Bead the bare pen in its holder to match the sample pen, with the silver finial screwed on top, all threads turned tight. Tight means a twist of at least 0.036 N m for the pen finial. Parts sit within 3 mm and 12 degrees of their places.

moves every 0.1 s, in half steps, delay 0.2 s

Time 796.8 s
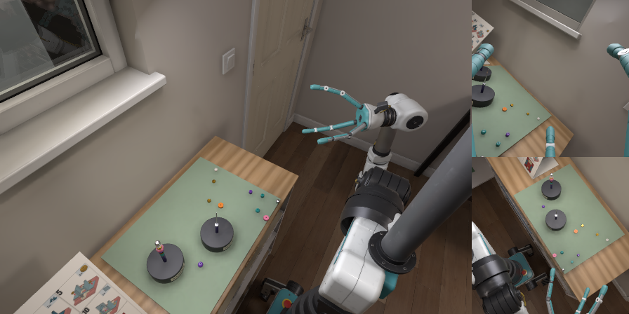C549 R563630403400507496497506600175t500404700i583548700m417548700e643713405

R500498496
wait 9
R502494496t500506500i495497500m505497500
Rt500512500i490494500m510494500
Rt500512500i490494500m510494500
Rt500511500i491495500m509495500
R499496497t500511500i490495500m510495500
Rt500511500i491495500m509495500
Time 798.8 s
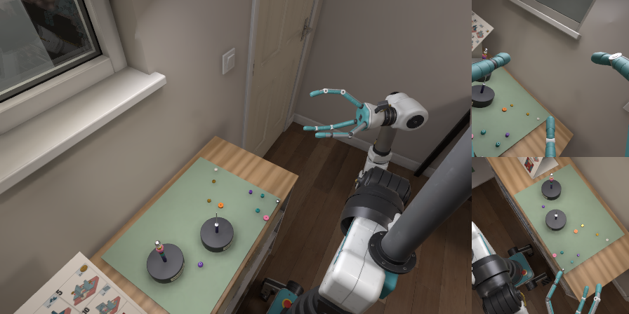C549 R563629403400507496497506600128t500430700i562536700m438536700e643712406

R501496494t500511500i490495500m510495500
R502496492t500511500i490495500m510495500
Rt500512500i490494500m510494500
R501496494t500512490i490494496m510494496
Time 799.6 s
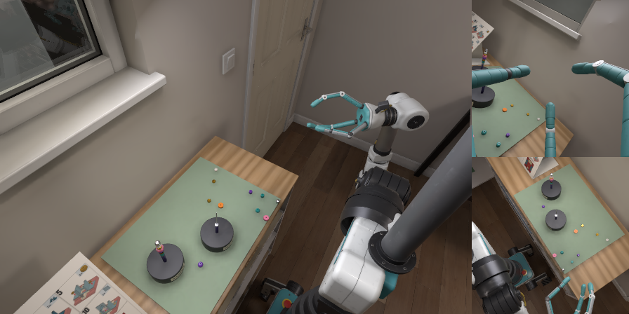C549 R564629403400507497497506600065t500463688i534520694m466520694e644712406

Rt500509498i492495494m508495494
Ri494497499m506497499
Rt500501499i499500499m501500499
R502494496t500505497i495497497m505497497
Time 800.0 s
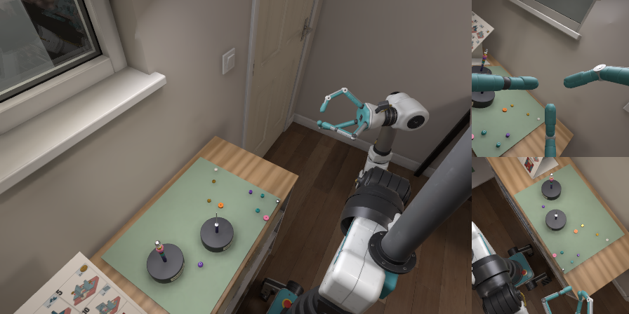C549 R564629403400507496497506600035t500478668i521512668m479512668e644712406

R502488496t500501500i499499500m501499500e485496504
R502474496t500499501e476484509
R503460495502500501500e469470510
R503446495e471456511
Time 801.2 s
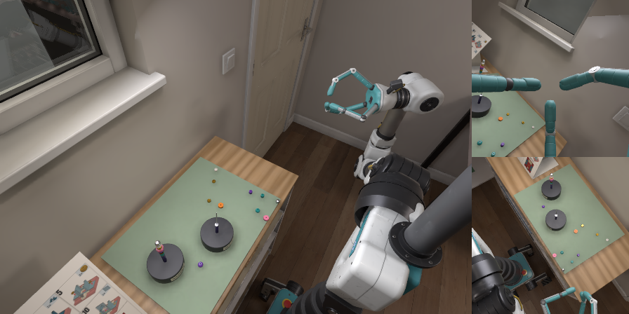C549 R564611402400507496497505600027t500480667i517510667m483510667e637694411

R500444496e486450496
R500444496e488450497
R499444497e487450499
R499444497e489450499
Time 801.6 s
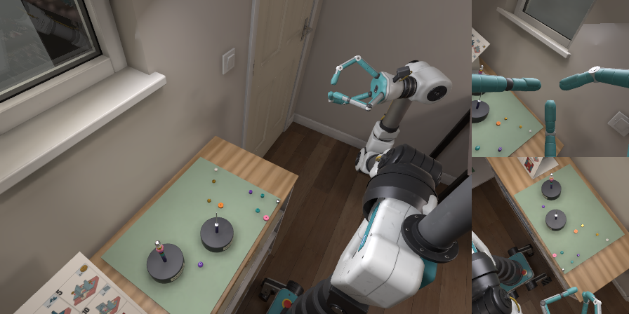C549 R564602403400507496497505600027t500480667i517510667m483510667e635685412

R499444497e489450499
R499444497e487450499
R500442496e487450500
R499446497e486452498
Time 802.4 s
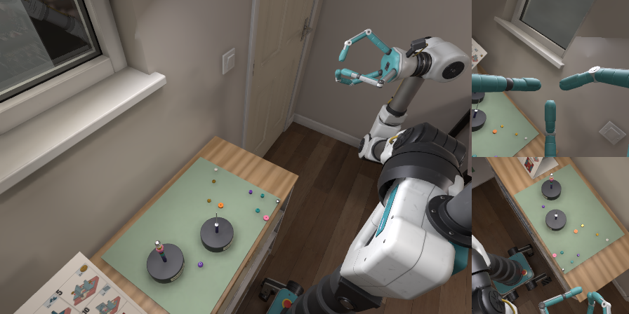C549 R564585403400507497497505600027t500480667i517510667m483510667e632668412

hold
hold
hold
R496510503502500496500
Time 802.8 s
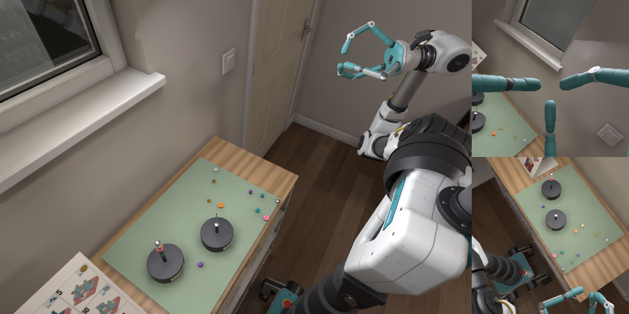C549 R563582403400507496497505600027t500480667i517510667m483510667e629665411

R491528509503500493500
R482556520504498486500e507536457
R475580530506498483500e521546437
R467602538510496478500e527552424
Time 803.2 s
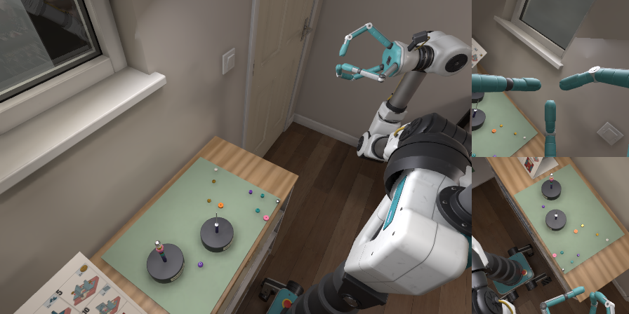C549 R563584404400509497497504600027t500480667i517510667m483510667e629665411

R463616540511498476500e545550413
R462624539512496475500e542544416
R461630537513498473500e540538419
R461632531513498473500e552526421
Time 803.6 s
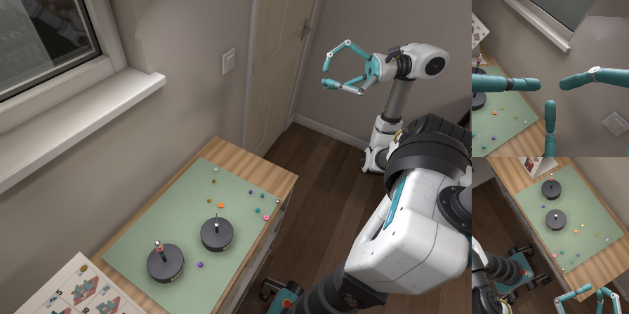C549 R558601410402520495495500600027t500480667i517510667m483510667e632673400

R459634527513498473500e550520426
R459634521513498473500
R459636516513496473500
R458638509514496471500
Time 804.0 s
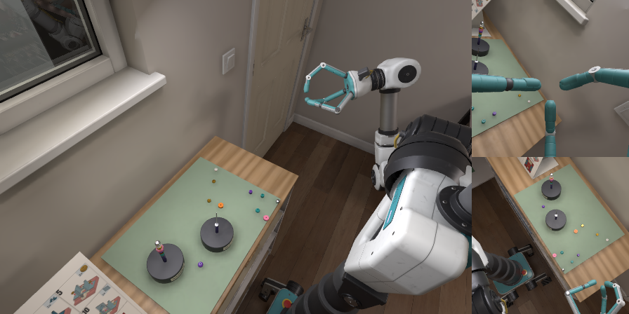C549 R552623416406534495493495600027t500480667i517510667m483510667e640678388

R459638503514496471500
R460636497514498471500
R461636489514498471500e512514446
R463636480514498471500e511512448
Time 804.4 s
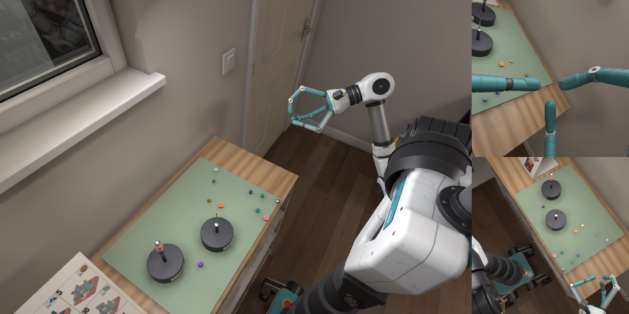C549 R546646418412548496489489599027t500480667i517510667m483510667e643681379

R464636474516496470500e510510450
R466634464516496470500e514508451
R469634457515496467500e516506452
R473630445515496467500e516504452
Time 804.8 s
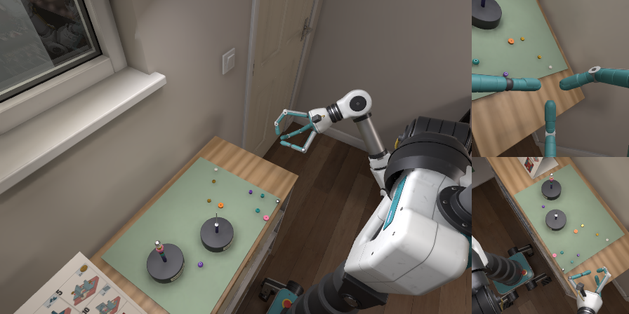C549 R540669416421561499486483598027t500480667i517510667m483510667e645683370

R479628437515496467500e516502452
R484618431515496467500e514502456
R490606427515496467500e513502462
R493588430514496471500e508502468
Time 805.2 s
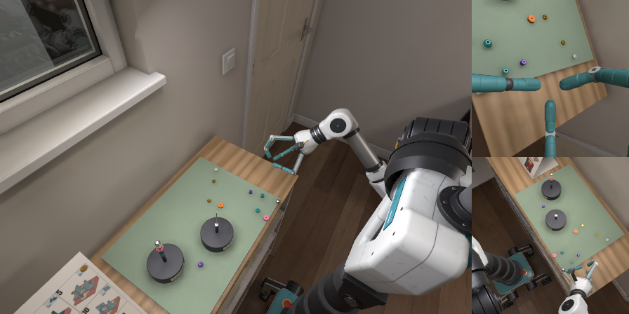C549 R537691408433574503480479596027t500480667i517510667m483510667e647684362

R496572438512496475500e506502474
R498552453509498480500
R499538464507498486500
R499520478
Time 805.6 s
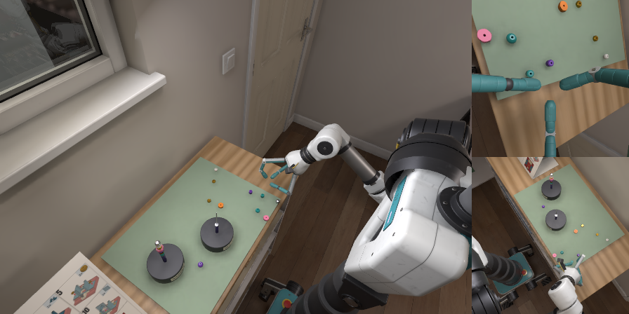C549 R536706398445583507475475593027t500480667i517510667m483510667e648684356

hold
hold
hold
hold
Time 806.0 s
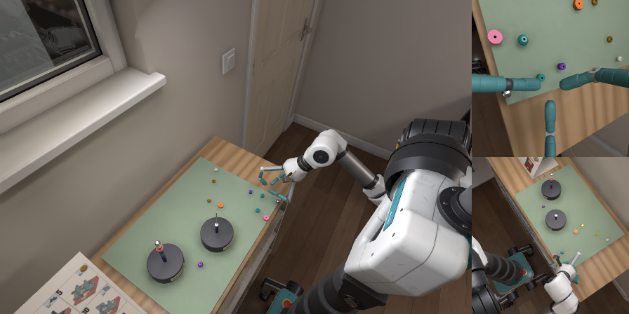C549 R536710395449586509473474593027t500480667i517510667m483510667e648684355

hold
R498500499
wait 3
R496510498
R492522498
R488534497e501502489
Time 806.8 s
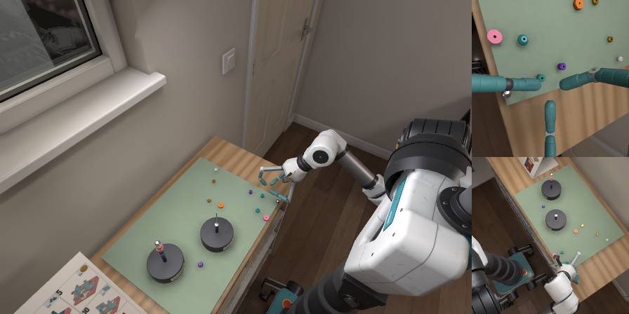C549 R536710395449586509473474593027t500480667i517510667m483510667e648684355

R486540498e498502486
R488536497e497502488
R490528498500498500500e500500491
R495518497
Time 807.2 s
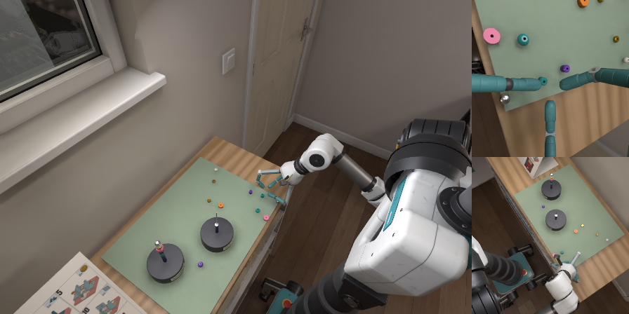C549 R535715395449586509473474593027t500480667i517510667m483510667e648685353

R496508498
hold
hold
hold
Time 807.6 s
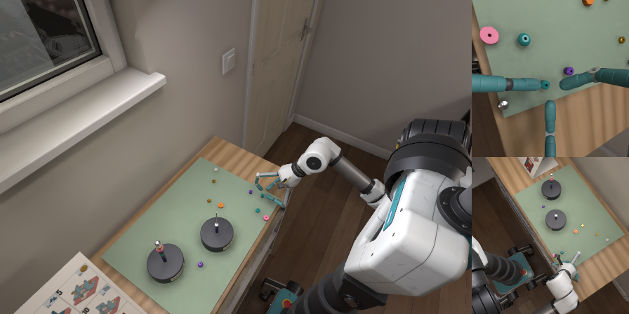C549 R534719395449586508472475593027t500480667i517510667m483510667e647685352

hold
R495500497
R490504498
R488506497503502499500
R486506496
R488508497
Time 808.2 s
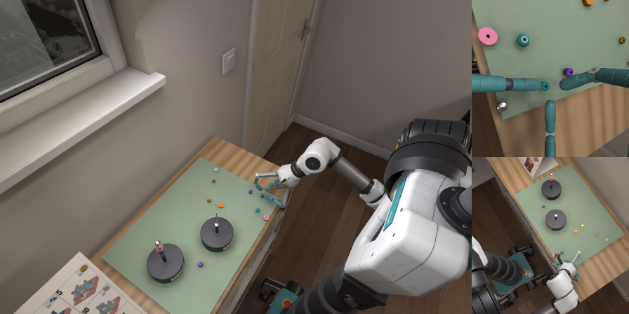C549 R533719395449586508472474593027t500480667i517510667m483510667e647685352

R490510498500500500500
R492512498
R494512499
R495512497
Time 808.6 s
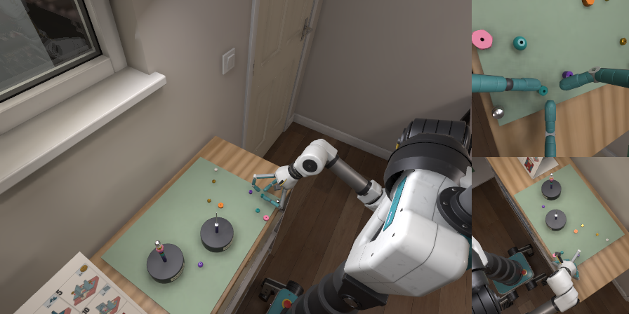C549 R531721395450586509473474593027t500480667i517510667m483510667e645686352

R496514498
R498514499
R499514497
R501514498e504500491
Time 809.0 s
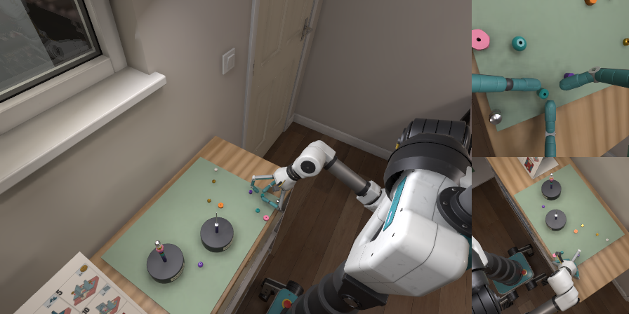C549 R530723395449586509472474593027t500480667i517510667m483510667e645686352

R499514497
R499510497
hold
hold
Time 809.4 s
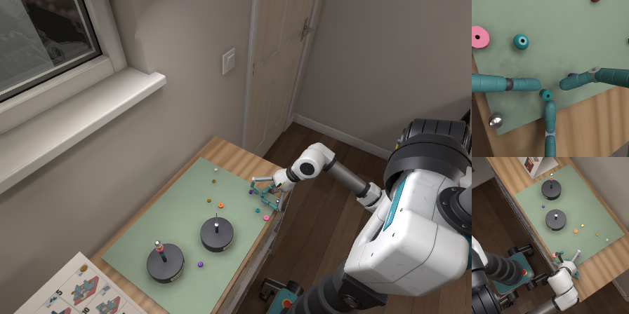C549 R530726395449586509473474593027t500480667i517510667m483510667e645686351

R499500502t500501500i499500500m501500500
R497500505t500505500i496498500m504497500
hold
Rt500505500i496497500m504498501
Rt500501500i499499500m501500500
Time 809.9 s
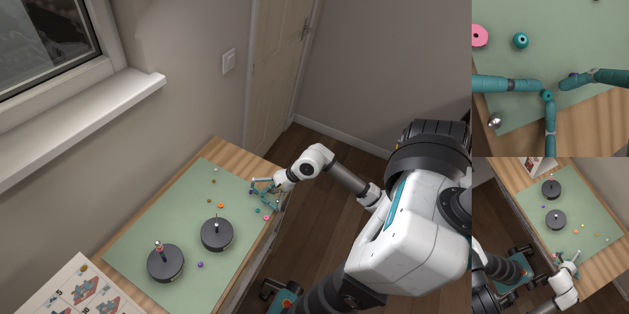C549 R530726395450586509472474593021t500483667i515509667m485508667e645686351

Rt500502499i497498499m503499499
hold
Rt500502499m502498499
R499494497t500502499i498499499
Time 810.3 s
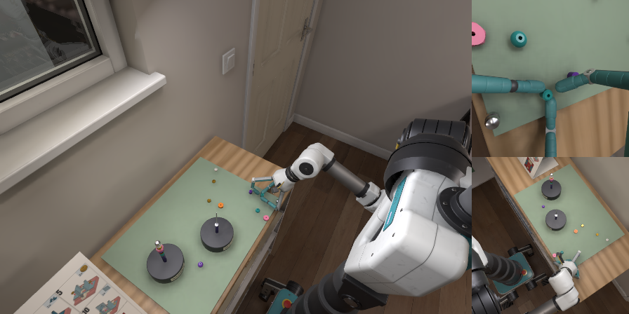C549 R530726396450586509472474593015t500486667i512507667m488508667e645686351

R499480497
R496462494m502498499
R487436485500496500500t500502500e482506520
R473416472500490500500e465508537
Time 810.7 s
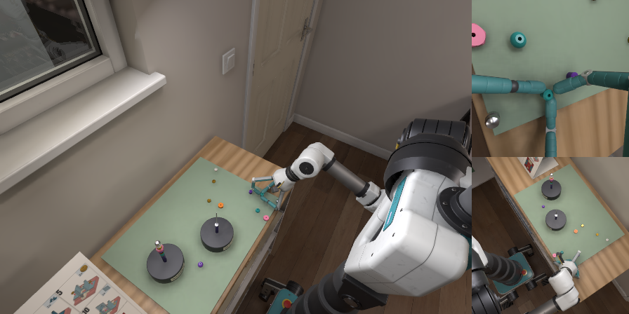C549 R530725396450586509472474593012t500487666i509505666m489507667e645686352

R455402455500484500500e455506574
R442396440500478500500e444500611
R435392432500476500500e431490647
R433392427500474500500e415478663
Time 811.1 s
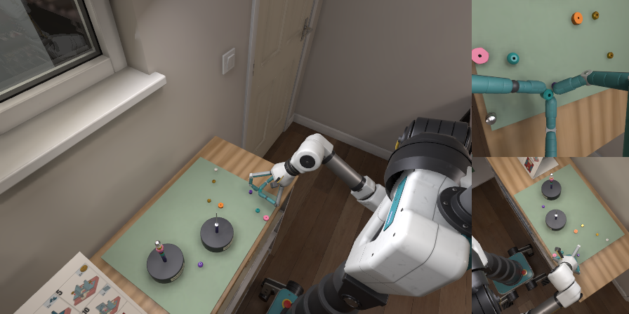C549 R525712391449586506468474591012t500487667i509505666m489507667e640687357

R432392424500474500500e397464668
R432394424500474500500e380450662
R429400420498474499500e365440647
R424410416498474499500e357432627
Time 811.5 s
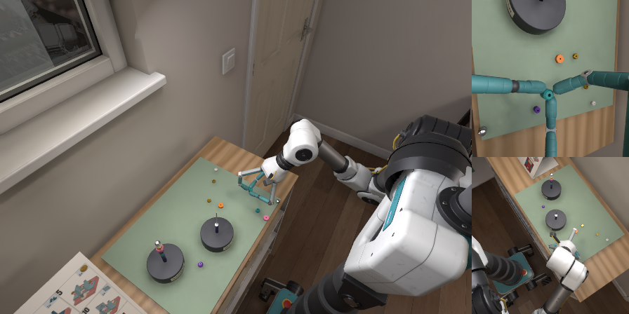C549 R514695380448586500456473586012t500487667i509505666m489508667e628685380

R421428414498474499500e361428605
R421448414500476500500e372428584
R428472422500480500500e396440557
R437488431498482499500e419462526
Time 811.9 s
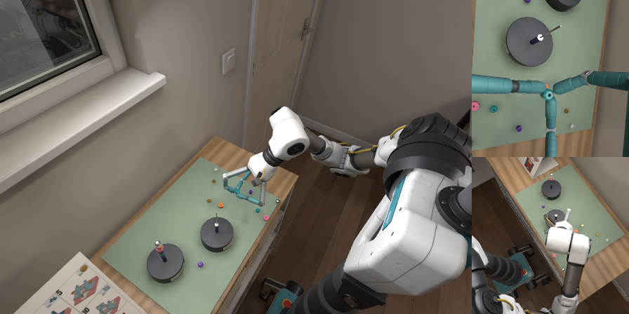C549 R502682367449586493444474579012t500487667i509505666m489508667e605676402

R452498447498486499500
R466502460
R481502474499494502500
hold
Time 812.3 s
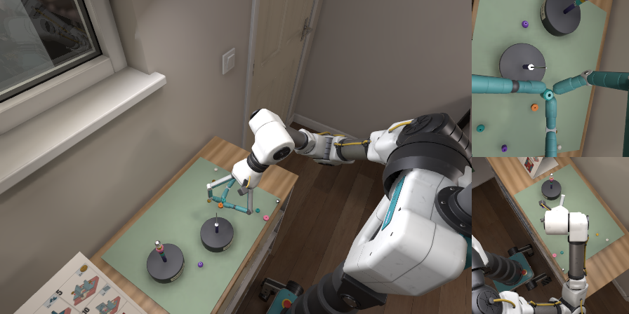C549 R492680356451586488437474573012t500487667i509505666m489508667e589668408

hold
hold
hold
hold
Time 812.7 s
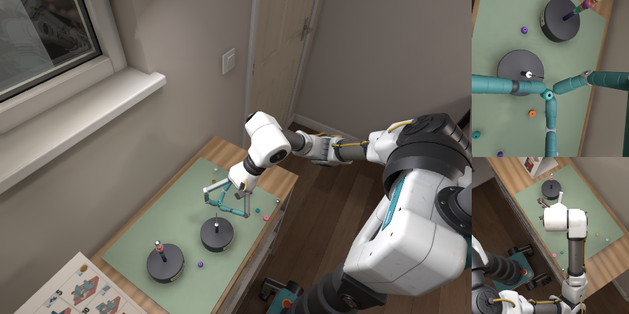C549 R491681354450586487436474572012t500487667i509505666m489508667e586668407

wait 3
R500498496
R497498492
R495500487
R492500485
R491500482
R490502484
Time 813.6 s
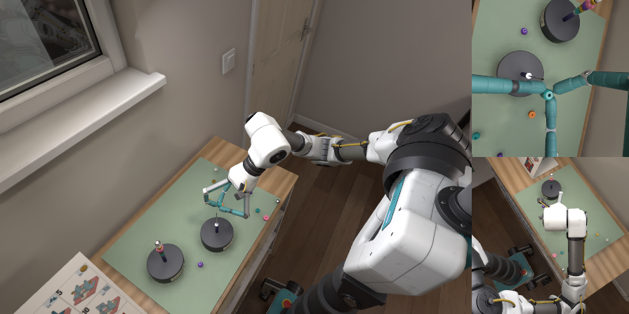C549 R490681353450586487436474572012t500487667i509505666m489508667e586668406

R492504485
R493506486
R495508487
R496508489
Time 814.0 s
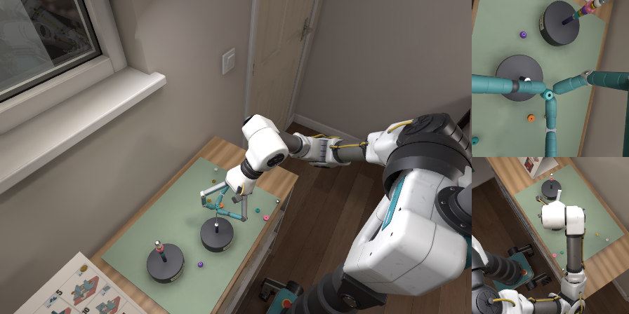C549 R489681351450586487436474572012t500487667i509505666m489508667e584669405

R497510492
R498510495
R500512496
R502512496
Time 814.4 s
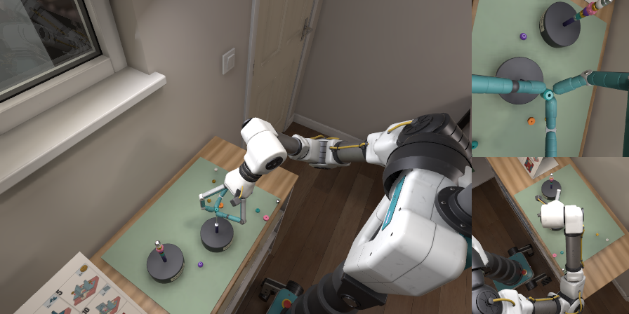C549 R488683350450586487436474572012t500487667i509505666m489508667e583669404

R502512496
R501508498
hold
hold
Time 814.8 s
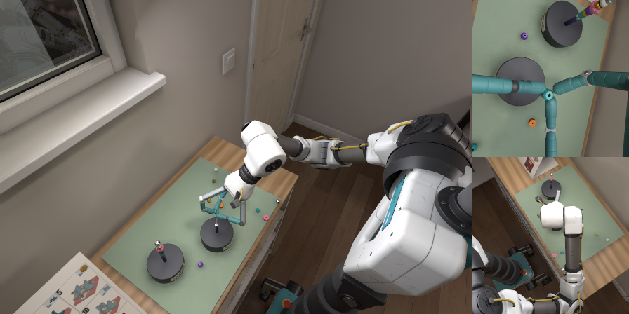C549 R488685350450586487436474572012t500487667i509505666m489508667e585670404

hold
R500510496e511508494
R500522496
R500540496
R501550498
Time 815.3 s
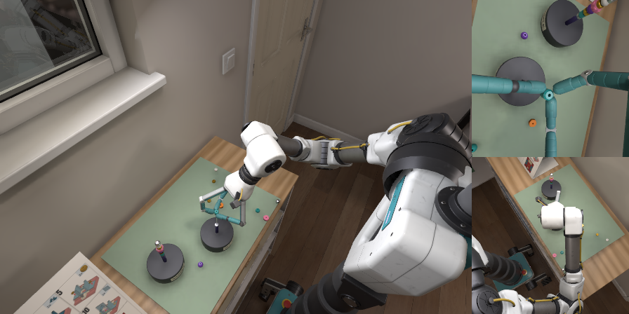C549 R488686350450586487436474572012t500487667i509505666m489508667e585670404

R501558498
R501558498
R502552496e535514492
R502544496
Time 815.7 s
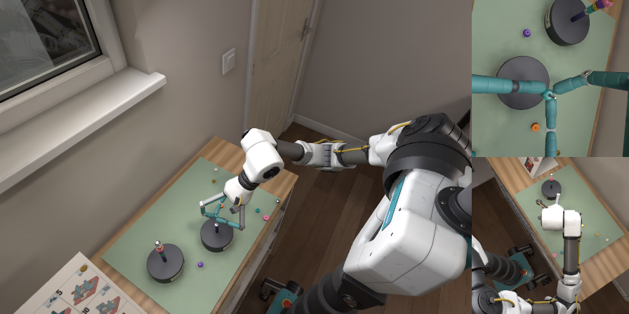C549 R488693350450586487436474572012t500487667i509505666m489507667e590672403

R502534496
R501524498m501498499
Rt500501500m500499500
Rt500499500m499500500
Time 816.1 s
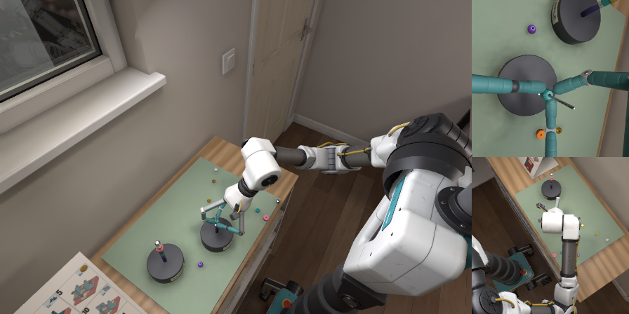C549 R488701350450586487436474572012t500487667i509505666m489507667e594674402

Rt500498500i501501500m499501500
Rt500498500i502501500m498501500
Rt500497500i503502500m498501500
Ri504502501m498501500
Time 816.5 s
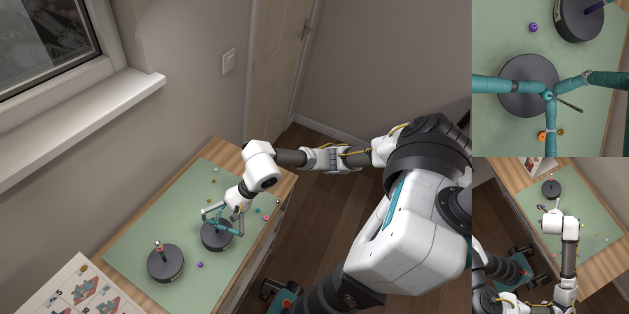C549 R488703350450586487436474572014t500486667i509505666m488508667e595674402

R500498496t500498500i504502501
Rm499500500
hold
hold
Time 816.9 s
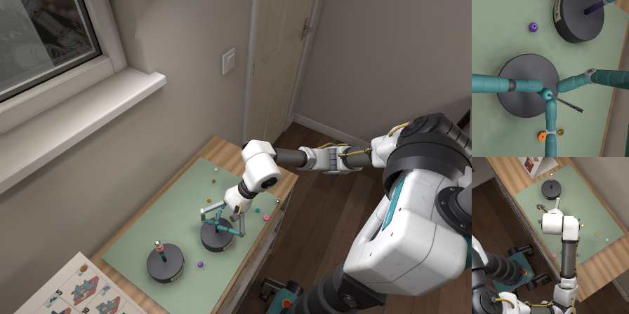C549 R488703350450586487436474572021t500483667i514508667m485509667e595674402

R501482498t500497500i503502501m497501500
R501462498
R499432497e469486510
R499410497e454482509
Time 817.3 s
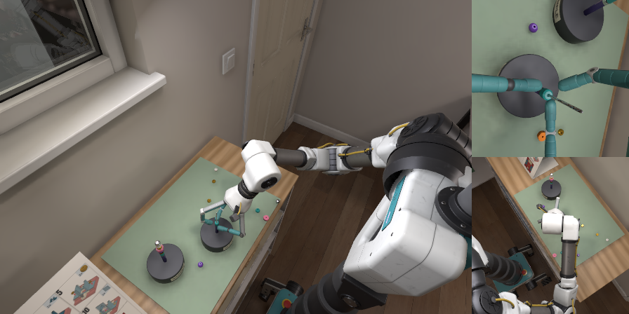C549 R488702350450586487436474572026t500480667i516509667m483510667e595674402

R499396497e444476511
R501396498
R499410506502502496500e443458528
R497430516501504494500e450444545
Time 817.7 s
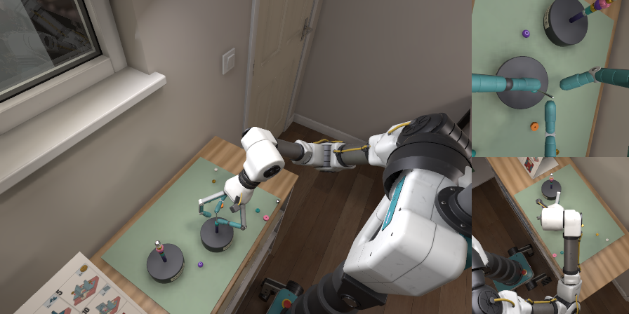C549 R488688350450586487436474572028t500479668i518510668m482510667e588672403

R492458536501506487500e462430562
R488488554502510481500e477436558
R483524574503516475500e487452542
R481554584504520469500e490458535
